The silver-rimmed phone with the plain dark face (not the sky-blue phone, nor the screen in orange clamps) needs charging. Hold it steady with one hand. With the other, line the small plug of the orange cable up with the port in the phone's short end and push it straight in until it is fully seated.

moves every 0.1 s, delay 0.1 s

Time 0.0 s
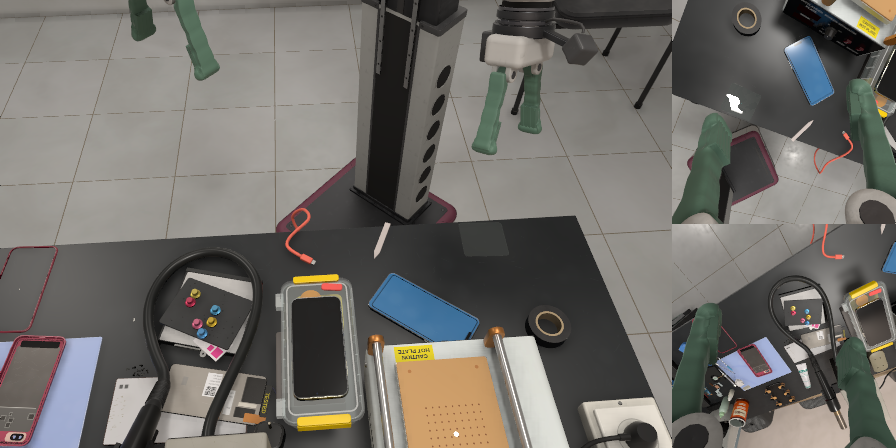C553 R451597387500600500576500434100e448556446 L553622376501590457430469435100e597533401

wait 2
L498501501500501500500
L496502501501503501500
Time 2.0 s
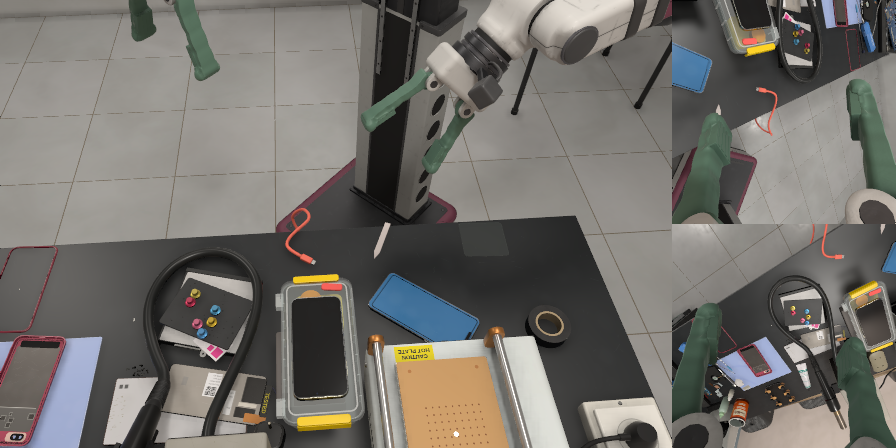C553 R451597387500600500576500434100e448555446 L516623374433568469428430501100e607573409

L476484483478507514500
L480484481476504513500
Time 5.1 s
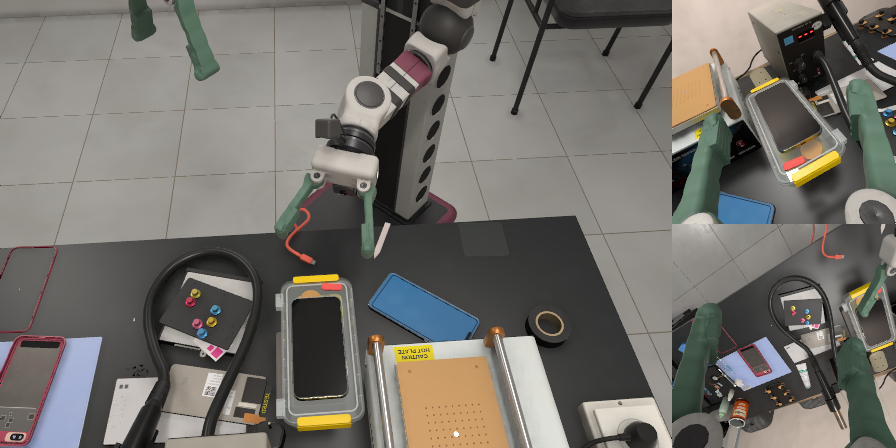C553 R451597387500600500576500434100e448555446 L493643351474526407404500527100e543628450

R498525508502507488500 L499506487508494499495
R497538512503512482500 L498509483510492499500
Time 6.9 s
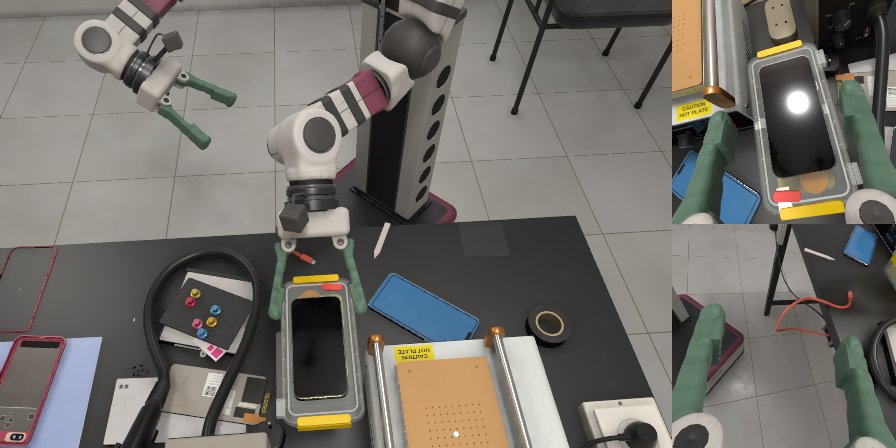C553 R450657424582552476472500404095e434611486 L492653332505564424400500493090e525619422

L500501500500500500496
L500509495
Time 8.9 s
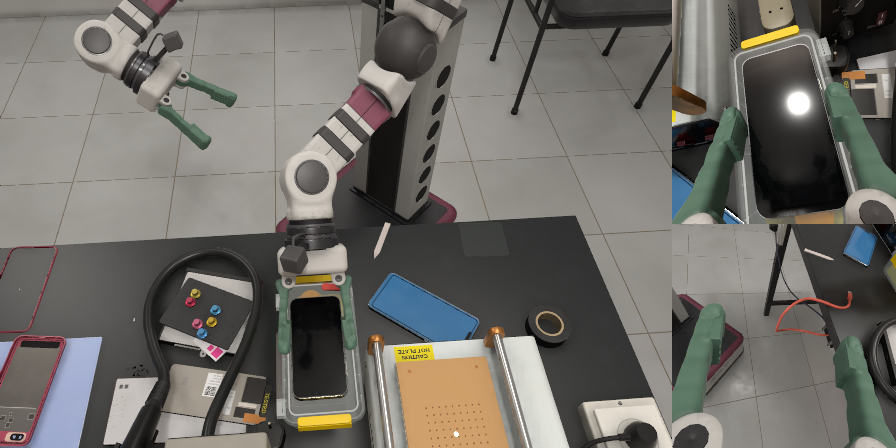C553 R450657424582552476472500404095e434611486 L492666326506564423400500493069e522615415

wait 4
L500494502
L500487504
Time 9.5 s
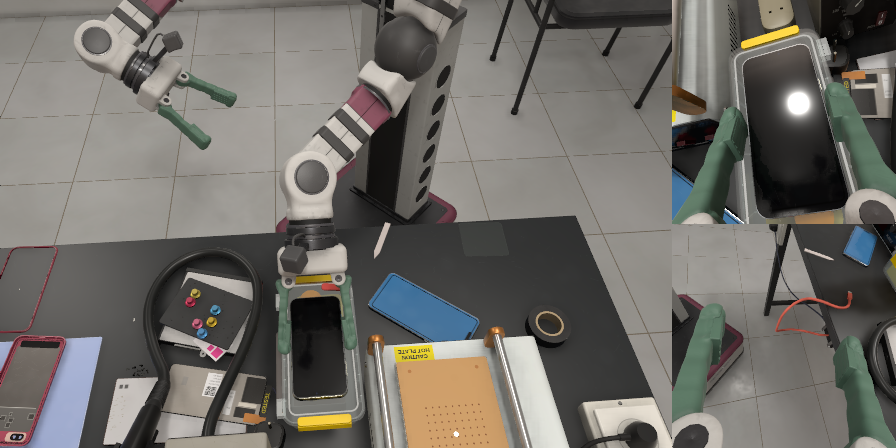C553 R450657424582552476473500404095e434611486 L492666326506564423400500493069e522615415

L499480509500500500500
L499478516
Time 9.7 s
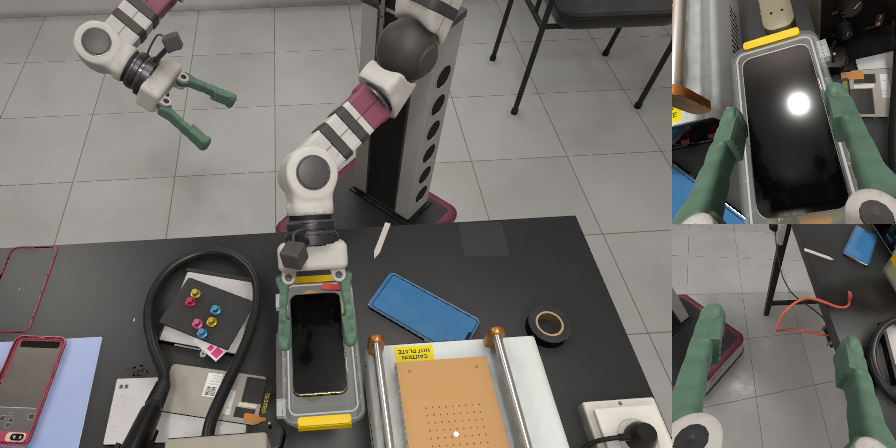C553 R450657424582552476473500404095e434611486 L492663327505564423400500493069e523616417

L499483516
L499489512
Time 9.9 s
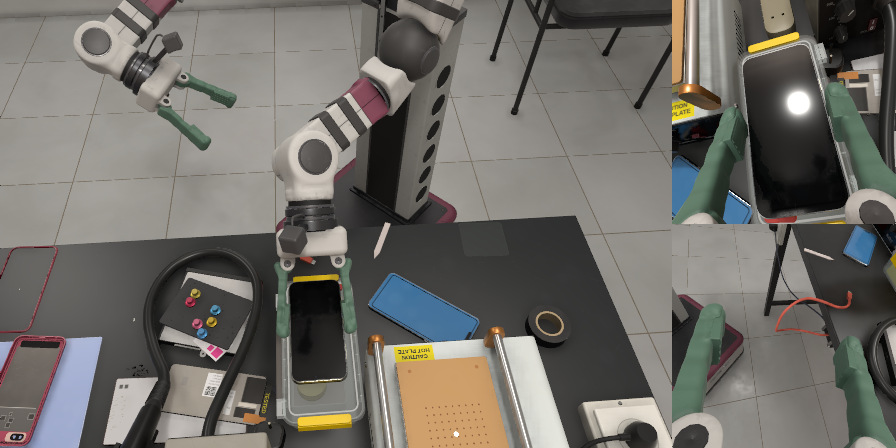C553 R450657424582551477473500404095e434611486 L492659330505565424400500493069e524618420

L499495507
hold
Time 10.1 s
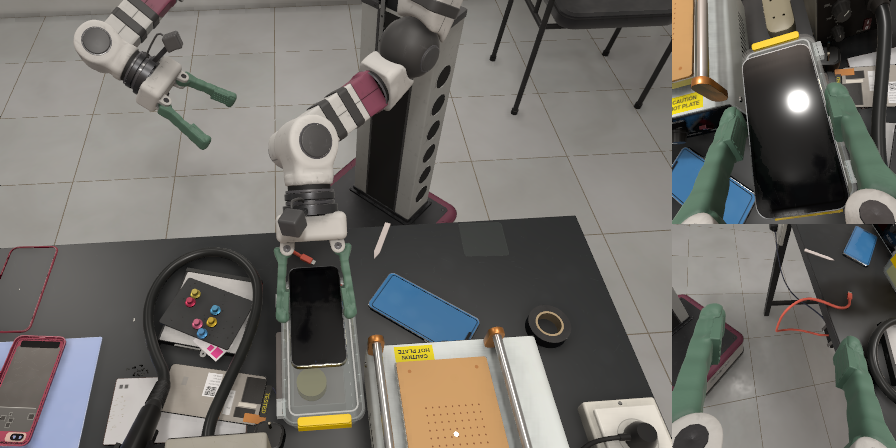C553 R450657424582551476473500404095e434611486 L492656333506564424400500493069e525619423

hold
hold
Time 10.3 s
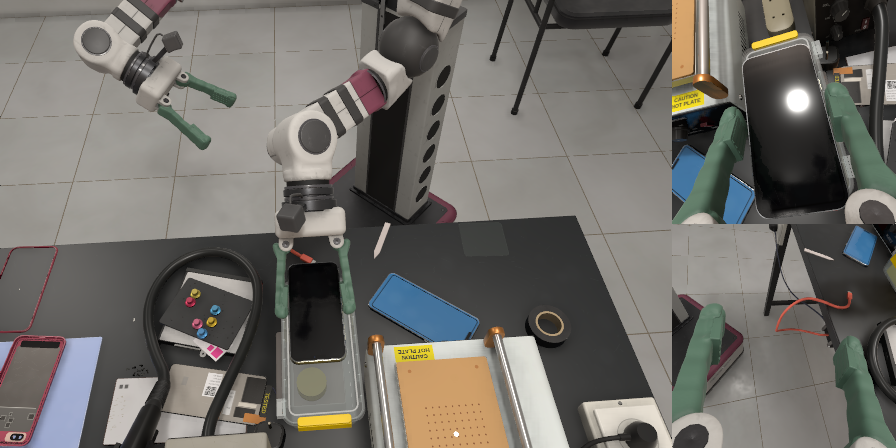C553 R450657424582552476472500404095e434611486 L491656334506564424400500493069e525619423

L497495497496503501500
L493491494492508502500
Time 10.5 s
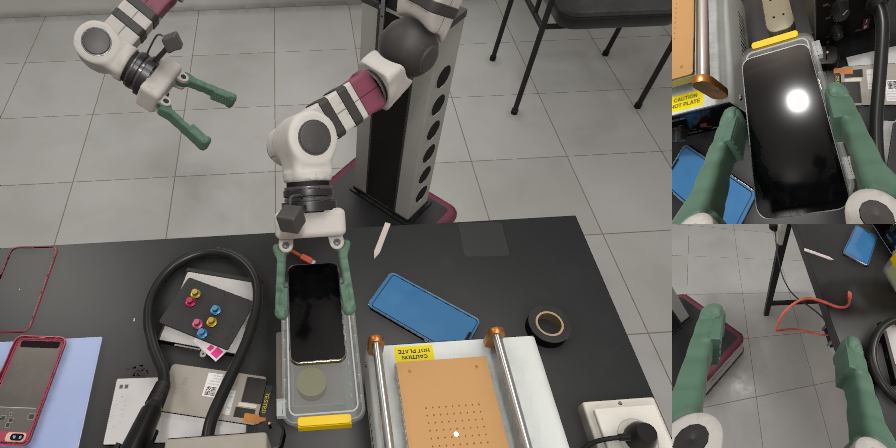C553 R450657424582552476472500404095e434611486 L491656333506564424400500493069e525619423

L490489494488512503500
L487488495486515503500
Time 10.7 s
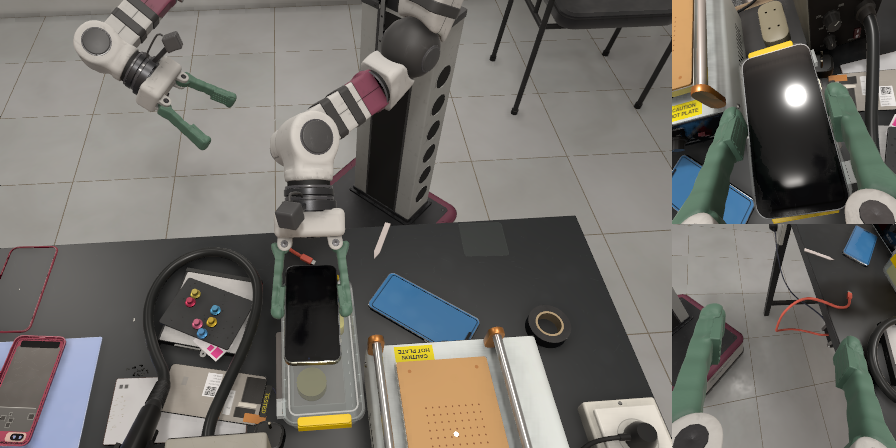C553 R450657424582552476472500404095e434611486 L490654332500560420400499498069e526620424

L483487499485518503500
L481487504486520503500
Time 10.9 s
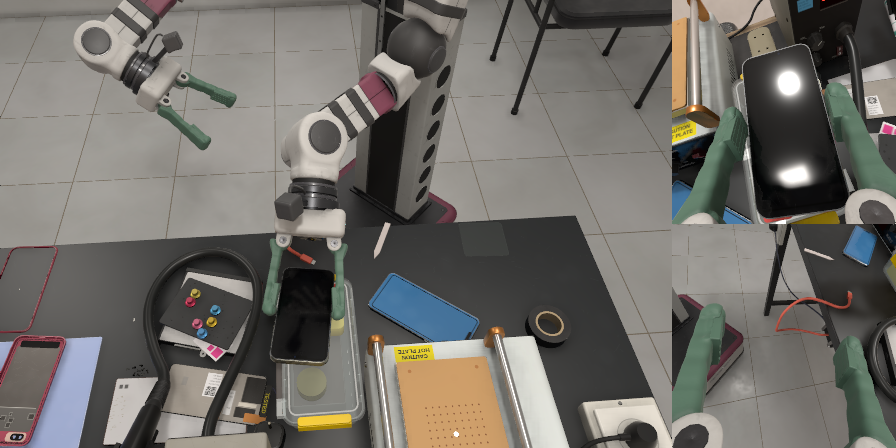C553 R450657424582552476472500404095e434611486 L487652331490551414401497510069e529622426

L480489511487522502500
L479491516488522502500
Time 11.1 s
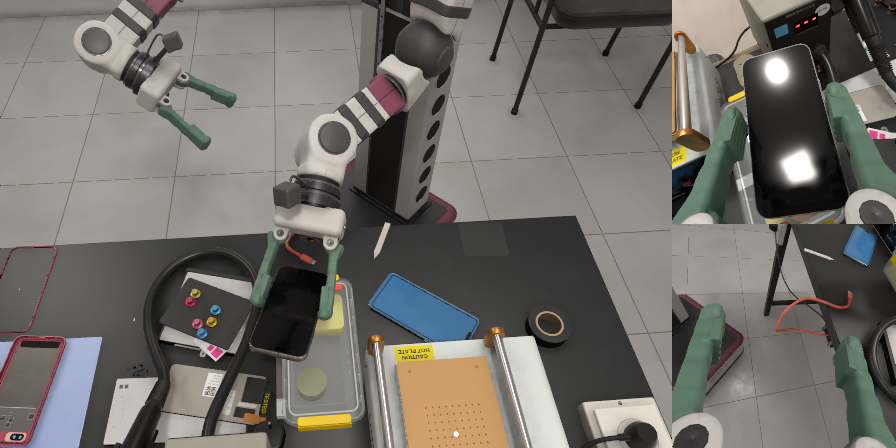C553 R450657424582552476473500404095e434611486 L483649331476541412403497525069e532623428

L480494522489523501500
L480496527490524500500
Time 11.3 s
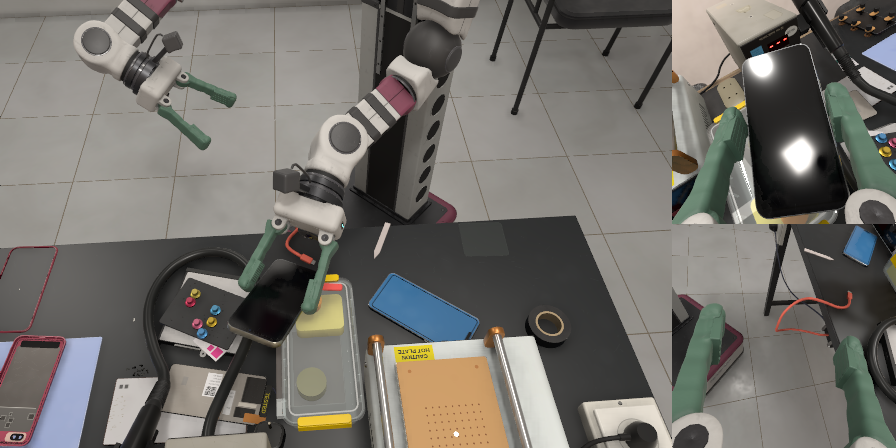C553 R450657424582551476473500404095e434611486 L478647335461532414409498541069e536625430

L480500533492524500500
L481504538494525499500
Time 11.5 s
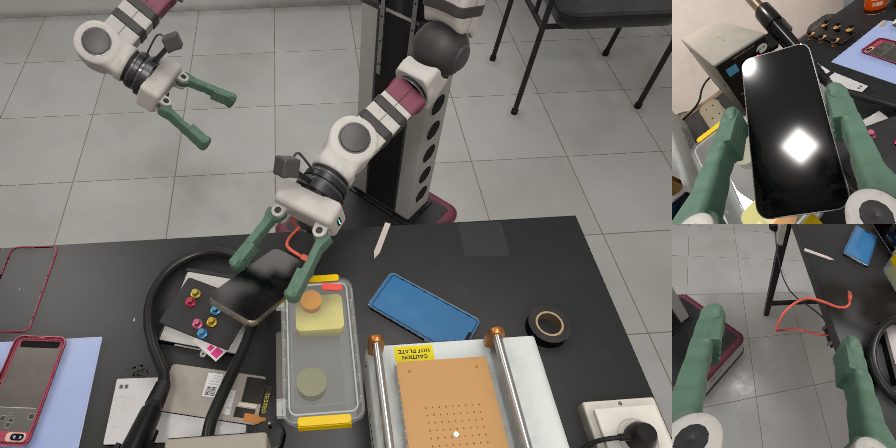C553 R450657424582551476473500404095e434611486 L474646341446526420418502557069e539626432

L484506544495526498500
L487510549497527498500
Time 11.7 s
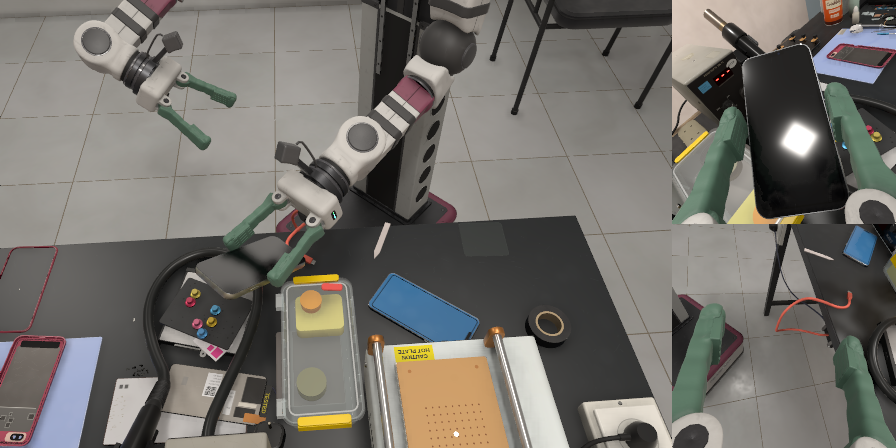C553 R450657424582551476473500404095e434611486 L469647349432523430429506571069e543627434

L491512552498527497500
L495515555499527497500
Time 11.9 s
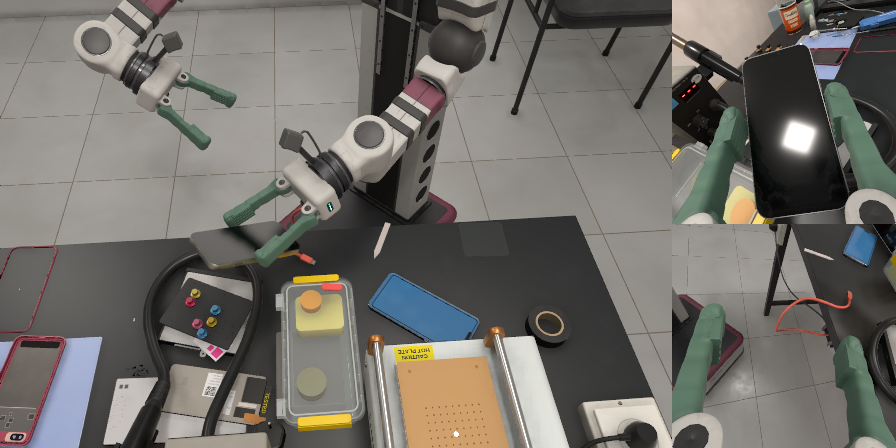C553 R450657424582551476473500404095e434611486 L466649360420523445445510583069e546628437

L500517558501526496500
L504518560502526495500
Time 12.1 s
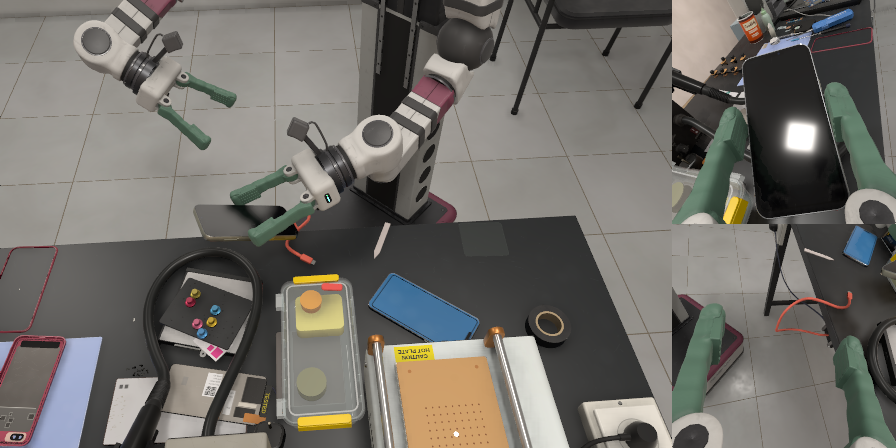C553 R450657424582552476473500404095e434611486 L465653372411525461463512592069e550628439

L509518559504526495500
L513518558505525495500
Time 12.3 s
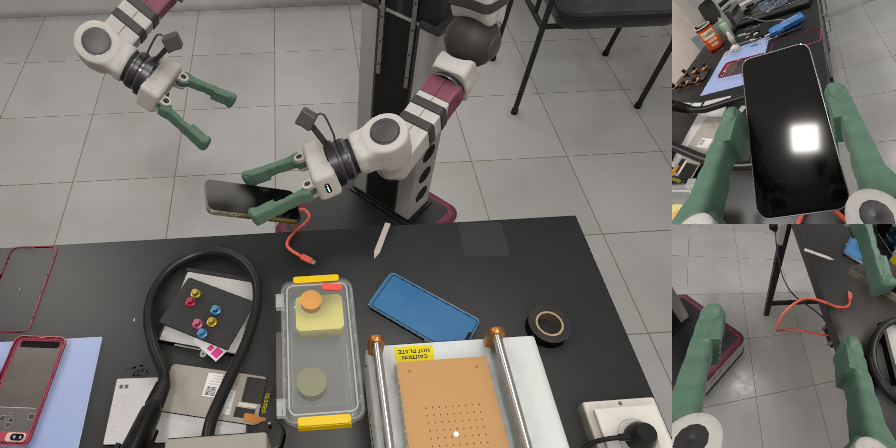C553 R450657424582551476473500404095e434611486 L466657385406529479482512598069e553628442

L516517555505523495500
L518515550505520495500
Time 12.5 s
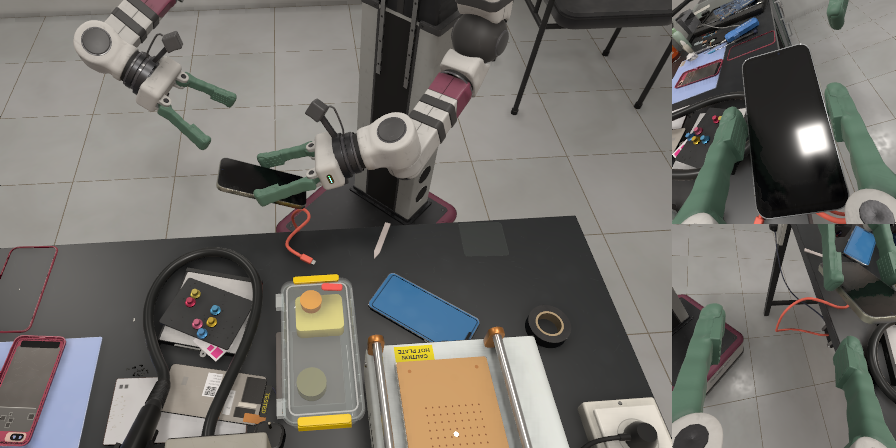C553 R450657424582551476473500404095e434611486 L469661398406533498501508600069e557628444

L516511540505516496500
L512508528504512497500
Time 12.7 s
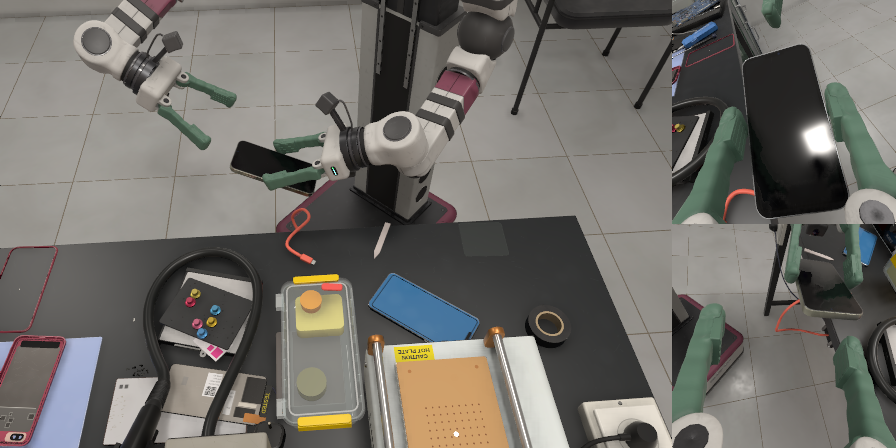C553 R450657424582552476473500404095e434611486 L473665409408537514516505599069e559628446

L507504514502506498500
hold
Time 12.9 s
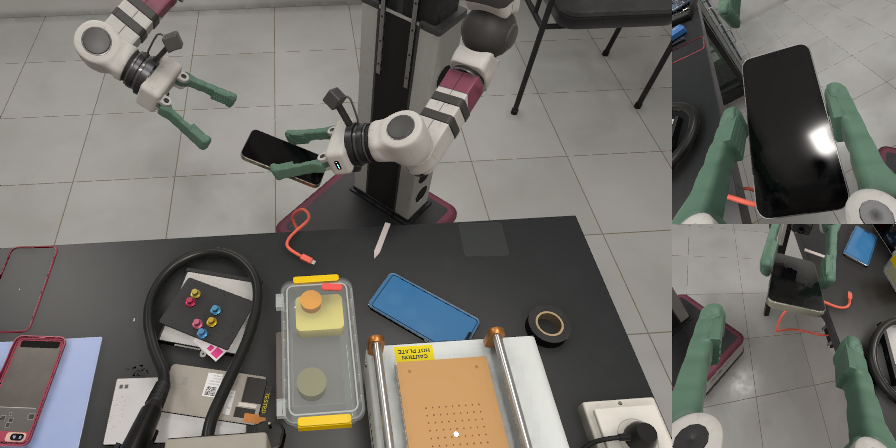C553 R450657424582552476473500404095e434611486 L476666416411538523526501597069e560628447

L500499500
hold
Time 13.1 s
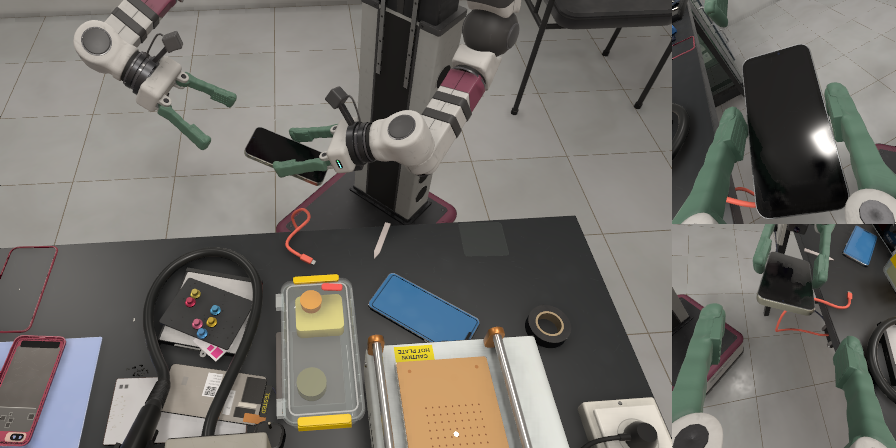C553 R450657424582552476472500404095e434611486 L476667417411539525527500596069e561628447

R502501500500500500497
R509504498
